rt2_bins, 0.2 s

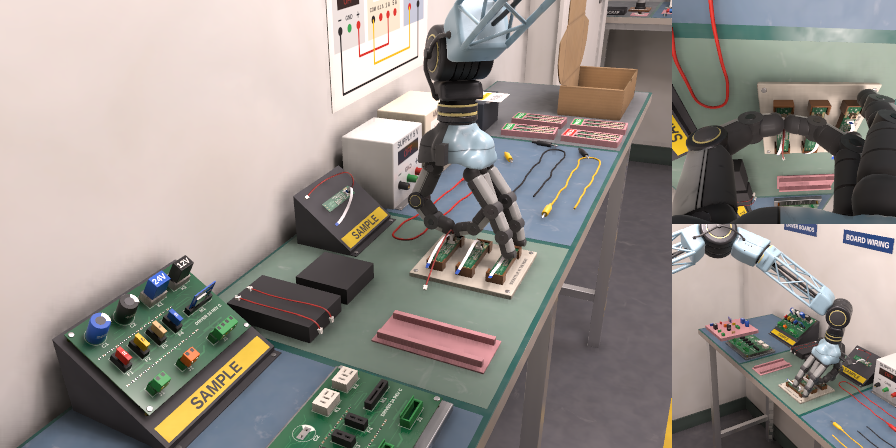R 817 -234 34, -6 14 -99, -100 0 6, 0, tips 0 -12 158, 30 95 176, 0 9 160, -30 97 176. Camera 477 637 507, 49 -75 -44, -85 -52 -5

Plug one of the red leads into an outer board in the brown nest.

0 127 128 128 128 128 128 255 128 128 128 128 128 128 128 128 128 128 128 128
